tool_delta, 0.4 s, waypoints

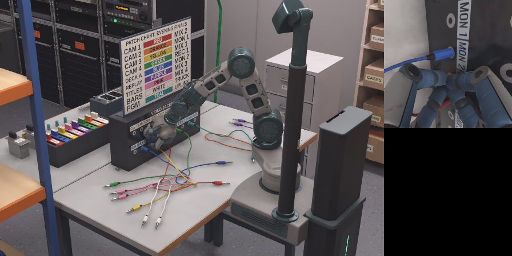R -158 1073 2129, -47 80 38, 0 -43 90, 5, tips 0 -15 155, 8 0 153, 0 9 153, -15 0 155. Base. Camera 2016, 0 43 90, 100 0 0

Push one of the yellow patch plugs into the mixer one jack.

R502501501499501501495t500514492i483500488m500483488r523500485 B500500500
